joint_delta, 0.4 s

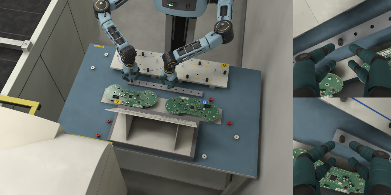R joints 87 42 -99 89 88 -79 -67, 513 -195 79, -1 0 -100, -43 90 1, 24, tips 19 -20 131, 19 20 131, -19 20 131, -19 -20 131. L joints 93 12 -109 74 99 -74 -54, 512 25 82, -2 1 -100, 42 91 0, 25, tips 18 20 131, 19 -21 132, -19 -20 131, -19 20 131. Torso joints 739. Base. Camera 1445 155 1526, -49 -14 -86, -23 97 -3

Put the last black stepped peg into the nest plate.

R449474488455466552492501i500501500m500500500r500500500 L439467486440464543488499t500500500i500500500m500500500r500500500 B500500500
